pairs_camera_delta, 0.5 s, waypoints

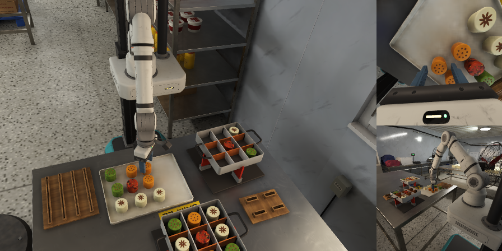R -165 151 1136, -8 74 66, -30 61 -73, 58. Base. Camera 933, 8 -74 -67

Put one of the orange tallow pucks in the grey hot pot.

position x=-1 y=+9 z=+7 grip=-40 | base forward=+0 left=+0 turn_left=+0.0
